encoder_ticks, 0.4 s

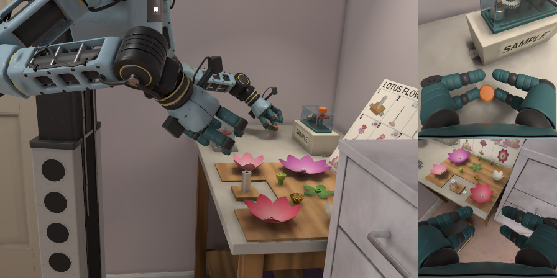R joints -51 19 47 137 86 -73 32, 298 -330 1002, 56 49 -67, 66 -75 0, 41, tips 19 -28 113, 19 28 113, -19 28 113, -19 -29 113. L joints -2 22 28 71 66 -50 23, 492 482 819, 75 -17 -64, -23 -97 0, 9, tips 19 14 106, 19 -11 104, -19 -19 108, -19 18 108. Torso joints 802. Base. Camera 304 -1040 1218, -5 96 -29, 100 6 4
1466,2263,2587,3604,3027,1222,2407,41,19,-28,113,19,28,113,-19,28,113,-19,-29,113,2022,2296,2368,2854,2798,1475,2315,9,19,14,106,19,-11,104,-19,-19,108,-19,18,108,802,0,0,2048

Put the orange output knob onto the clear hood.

1466,2263,2587,3604,3027,1222,2407,40,19,-29,113,19,29,113,-19,28,112,-19,-29,113,1823,2262,2395,3120,2857,1361,2296,9,19,14,106,19,-10,104,-19,-11,103,-19,10,103,802,0,0,2048
